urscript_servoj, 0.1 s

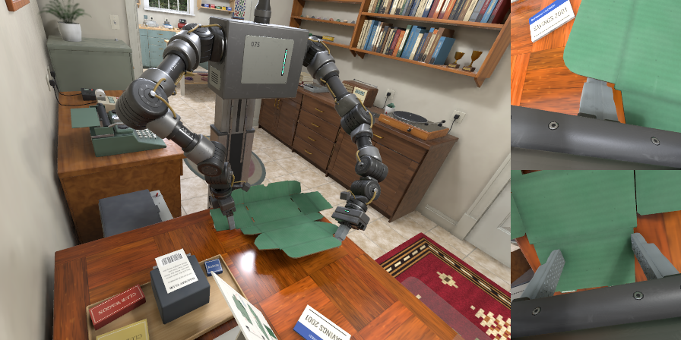R joints 70 41 -122 105 -37 -19 59, 391 -241 16, 2 22 -97, 100 -8 0, 84. L joints 58 10 -82 42 -29 14 6, 681 11 75, 32 -72 -62, -86 5 -50, 0. Torso joints 830. Base. Camera 1027 -567 668, -72 47 -52, 48 87 13
servoj([1.2240, 0.7171, -2.1216, 1.8400, -0.6450, -0.3334, 1.0344]) # right
rq_move(61) # right
servoj([1.0088, 0.1738, -1.4263, 0.7331, -0.5056, 0.2483, 0.1133]) # left
rq_move(255) # left
set_torso([0.830])
set_base([0.000, 0.000, 0.0000])

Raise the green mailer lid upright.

servoj([1.2104, 0.7126, -2.1232, 1.8221, -0.6294, -0.3315, 1.0203]) # right
rq_move(62) # right
servoj([1.0695, 0.1860, -1.4249, 0.8046, -0.6239, 0.2434, 0.1620]) # left
